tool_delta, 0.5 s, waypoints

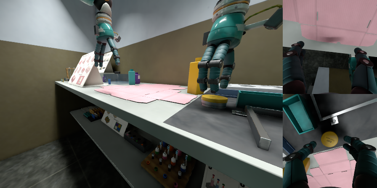R 195 24 243, 0 100 1, -85 1 -53, 71, tips 0 -45 146, 12 44 147, -12 43 147. L -153 -51 438, 0 100 0, 78 0 -62, 126, tips 0 75 145, 12 -74 147, -12 -74 147. Base. Head 39 12. Camera 84, 0 20 98, 100 0 0

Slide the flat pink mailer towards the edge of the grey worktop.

R526529397500500500519t500491500i500509500m500509500 L500500500
